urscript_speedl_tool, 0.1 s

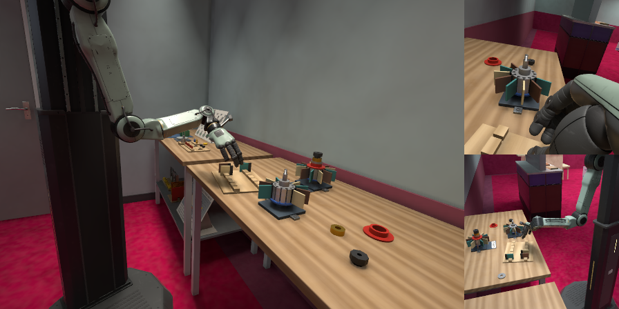R 37 260 915, 47 88 -1, 22 -13 -97, 14, tips 19 40 149, 31 73 150, 8 73 150, -14 48 80. Base. Camera 372, 1 24 97, 100 -6 0

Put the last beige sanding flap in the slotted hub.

speedl(in_tool([-0.042, -0.213, -0.023, 0.01, 0.05, -0.09]), a=5)
rq_move(223)
set_thumb([0.000, 0.000, 0.000])
set_index([0.000, 0.000, 0.000])
set_middle([0.000, 0.000, 0.000])
set_ring([0.000, 0.000, 0.000])
set_base([0.000, 0.000, 0.00])
